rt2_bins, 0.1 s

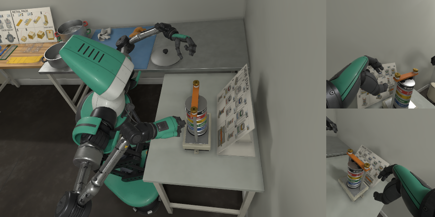R 424 -162 367, 7 38 -92, 88 41 23, 42, tips 15 18 124, 24 75 125, 6 75 125, -10 40 66, -21 39 60. L 430 282 384, 23 -78 -58, -90 6 -43, 42, tips 15 -19 124, 24 -75 125, 6 -76 125, -10 -40 66, -22 -39 60. Base. Camera 593 -655 1113, -23 60 -76, 97 17 -16

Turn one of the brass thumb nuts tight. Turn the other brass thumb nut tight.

1 128 128 128 128 128 128 144 128 128 128 128 128 128 128 128 128 128 128 128 128 128 128 128 128 128 128 128 128 143 128 128 128 128 128 128 128 128 128 128 128 128 128 128 128 128 128 128
